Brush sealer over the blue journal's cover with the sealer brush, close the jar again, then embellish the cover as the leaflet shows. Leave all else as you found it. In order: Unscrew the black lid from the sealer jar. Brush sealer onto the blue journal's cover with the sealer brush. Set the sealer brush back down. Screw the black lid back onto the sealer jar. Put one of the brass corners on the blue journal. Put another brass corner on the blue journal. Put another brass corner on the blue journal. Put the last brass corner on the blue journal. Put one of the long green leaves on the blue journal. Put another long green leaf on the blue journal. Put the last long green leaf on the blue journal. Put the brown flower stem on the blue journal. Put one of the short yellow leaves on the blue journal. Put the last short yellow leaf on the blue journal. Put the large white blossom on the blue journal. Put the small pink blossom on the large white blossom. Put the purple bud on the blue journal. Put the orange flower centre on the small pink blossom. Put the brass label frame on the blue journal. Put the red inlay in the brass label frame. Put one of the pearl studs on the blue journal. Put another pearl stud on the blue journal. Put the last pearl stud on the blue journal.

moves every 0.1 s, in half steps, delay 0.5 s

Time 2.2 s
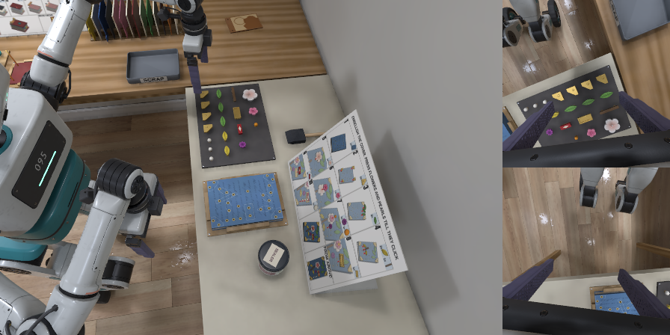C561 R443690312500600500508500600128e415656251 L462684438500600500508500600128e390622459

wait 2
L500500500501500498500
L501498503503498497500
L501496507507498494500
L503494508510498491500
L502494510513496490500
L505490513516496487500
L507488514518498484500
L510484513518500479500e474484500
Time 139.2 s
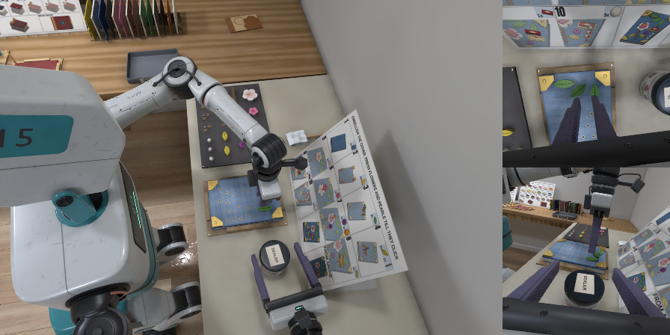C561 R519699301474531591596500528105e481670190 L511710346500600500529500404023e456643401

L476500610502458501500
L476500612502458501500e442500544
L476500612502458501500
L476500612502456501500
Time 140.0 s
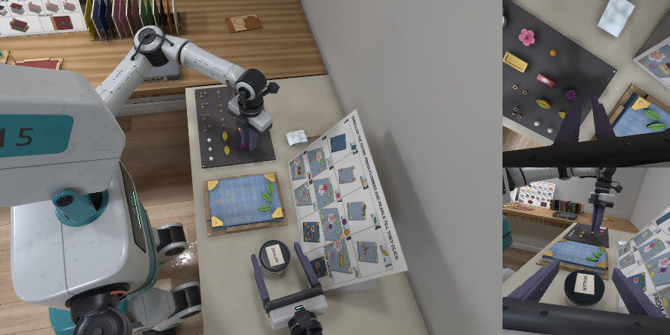C561 R519699301474531591596500528105e481670190 L501710395500600500581500441021e431644428

L476500610502458501500
L476502610502458501500e482500507
L478510597502462501500
L483518580502470501500
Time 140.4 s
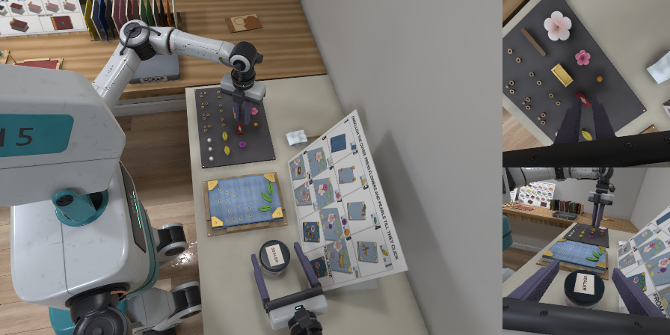C561 R519699301474531591596500528105e481670190 L495710420500600499596499471021e420647434

L489530550502482501500
L497534523500492500500
L500524504
L500510500
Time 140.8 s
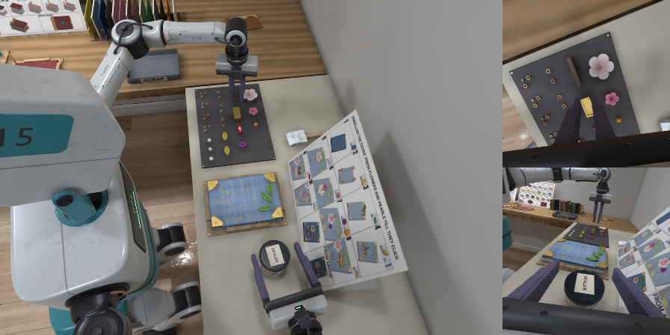C561 R519699301474531591596500528105e481670190 L490710444500600500600500503021e416648436

L500502500503500499500
hold
hold
L498506499500498500500
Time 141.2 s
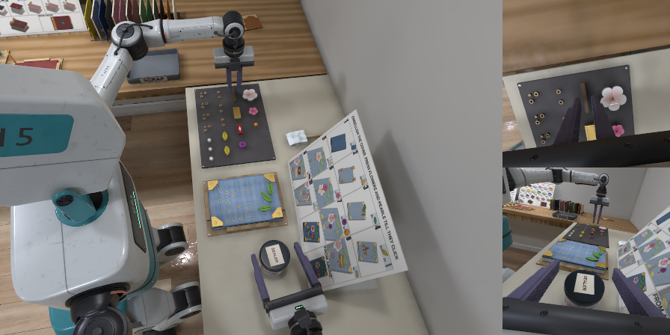C561 R519699301474531591596500528105e481670190 L488716453500600499599501515021e415651437

L496514498
L496518500
L497516501500500500486
hold
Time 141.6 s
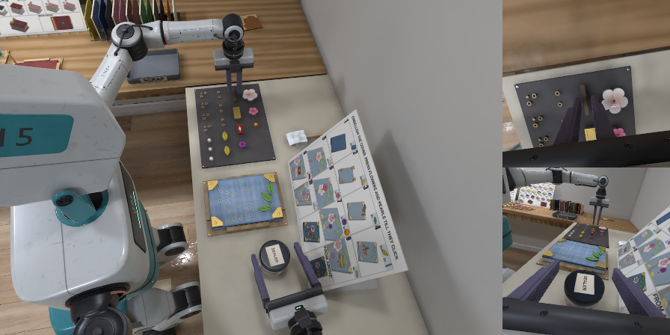C561 R519699301474531591596500528105e481670190 L488717453500600500599500515021e415651437

L500502500
hold
hold
hold
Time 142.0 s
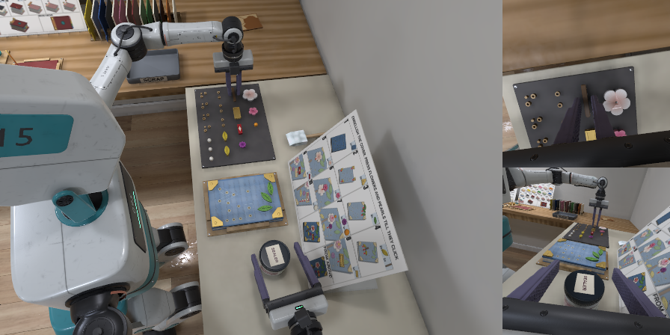C561 R519699301474531591596500528105e481670190 L488720453500600500599500516021e414653438

L500496500500500500497
L501478498
L501456494
L500450474500508500500
L498458449500518500500
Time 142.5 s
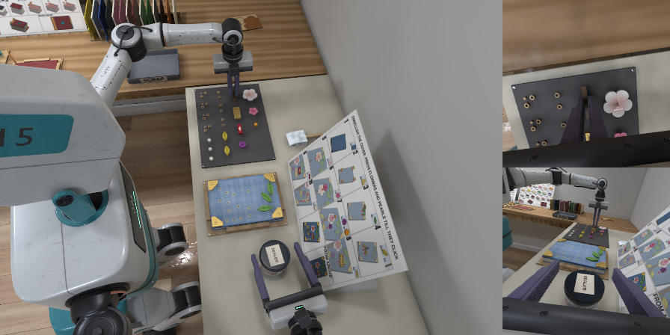C561 R519699301474531591596500528105e481670190 L488720453500600500599500516009e414653438

L498474419500528500500
L498490394499534502500
L498500384499538502500e504488495
L500502380497540501500e509486493
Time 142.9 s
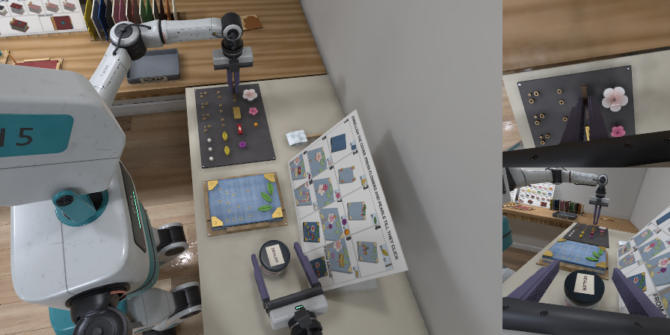C561 R519699301474531591596500528105e481670190 L488712449500600500599500512009e414650437

L500500380497540501500
L500500380497540501500
L499502382498540499500
L499502382498538499500
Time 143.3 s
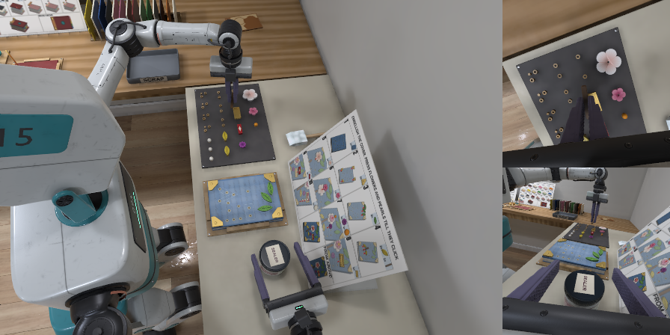C561 R519699301473531591596500528105e481670190 L487709430500600501599500489009e413648437

L499500382499538502500
L499500382499540502500e554478467
L499500382498540499500
L498500384498538499500
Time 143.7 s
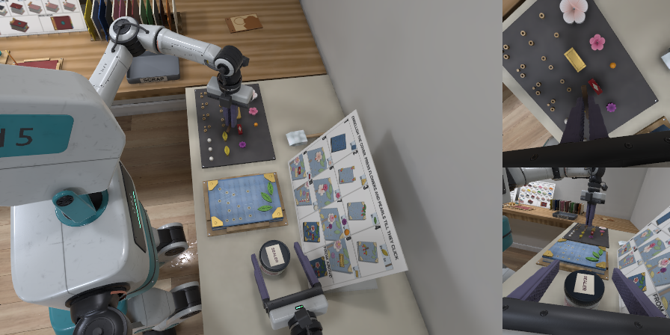C561 R519699301473531591596500528105e481670190 L487710404500600501591500459009e418645434

L498500384497538501500
L500500384497538501500
L499502397498534499500
L499508417498528499500
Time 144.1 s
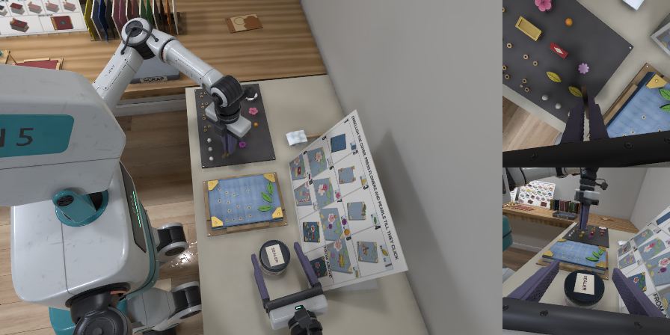C561 R519699301474531591596500528105e481670190 L486710378500600501575500434009e430641427

L501520448498518499500
L501528477498508499500
L499520493
hold
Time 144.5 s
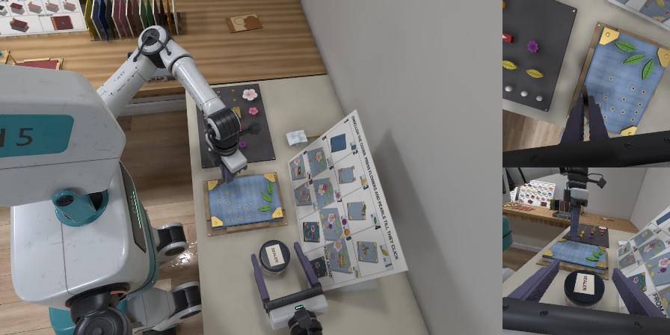C561 R519699301474531591596500528105e481670190 L486710353500600501554501416009e444639415

L500500500500500500500
hold
hold
L500506500
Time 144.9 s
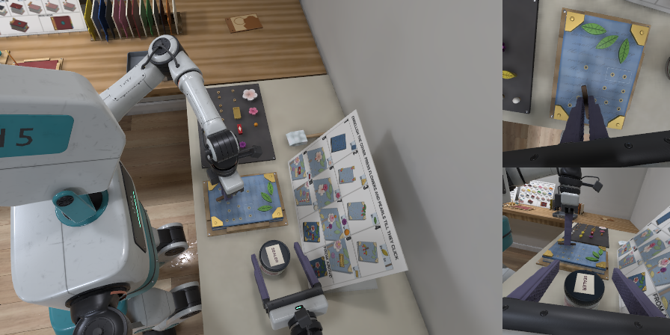C561 R519699301474531591596500528105e481670190 L486714346500600500546500411009e448641411

L499512502
L499512502
L500510500
hold
L500504500
hold
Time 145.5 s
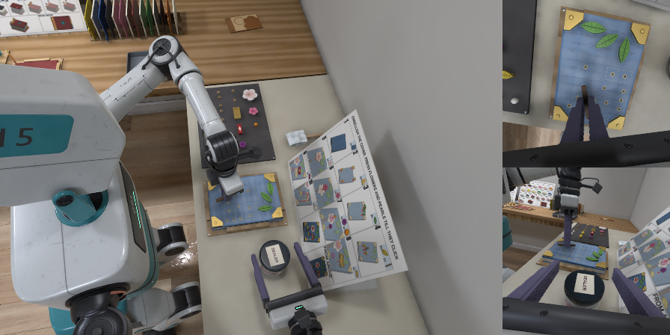C561 R519699301474531591596500528105e481670190 L486716346500600500546500411009e449641411

hold
L500500500
hold
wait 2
L500500500500500500506
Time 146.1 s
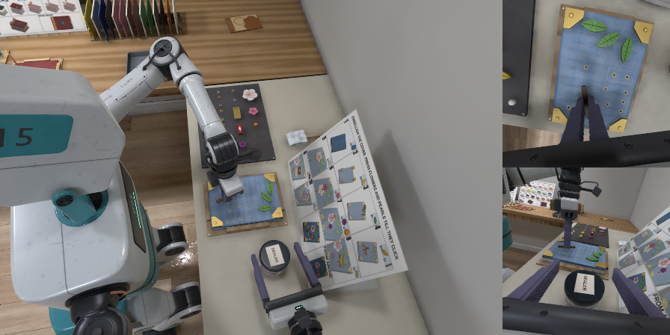C561 R519699301474531591596500528105e481670190 L486717346500600500546500411009e449642411

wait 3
L500492500
L500474500500502500500
L500464511500512500513
L499470532500538500500
L498482554500564500500
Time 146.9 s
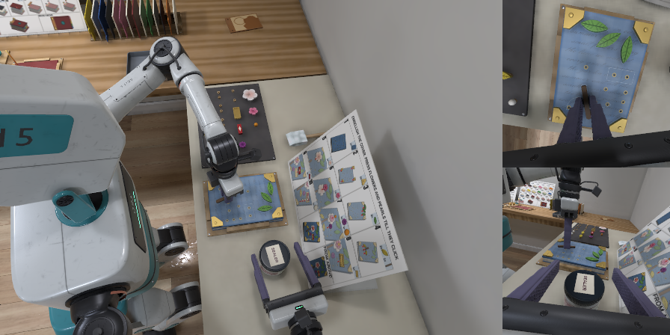C561 R519699301474531591596500528105e481670190 L486717346500600500546500411015e449642411

L498492569500580500500
L497498577500588500500
L496502579500592500500
L497502577500592500500
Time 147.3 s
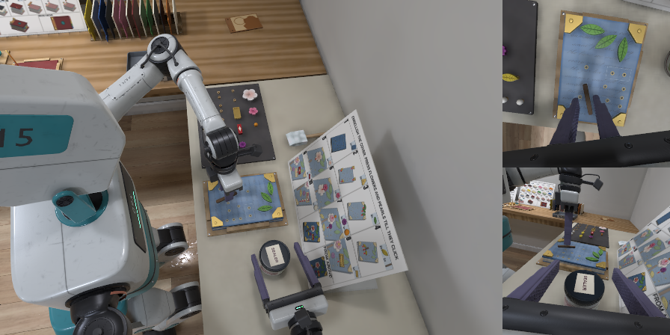C561 R519699301474531591596500528105e481670190 L486711349500600500534500406028e446640413

L497500577502592501500e459518534
L497500577502592501500e458514532
L497500577500592500500e457514529
L498504571500586500500e460520526
